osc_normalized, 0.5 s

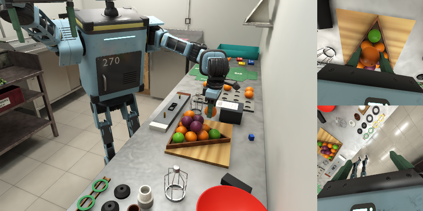R 529 -373 517, 9 0 -100, 0 -100 0, 110. L 595 194 144, -1 0 -100, 50 -86 -1, 50. Base. Camera 1134 -448 608, -73 49 -47, 56 83 0

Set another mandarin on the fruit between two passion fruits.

[0.000, 0.000, 0.000, 0.000, 0.000, 0.000, -1.00, 0.034, -0.061, -0.027, -0.005, -0.003, 0.017, 0.23, 0.000, 0.000, 0.000]
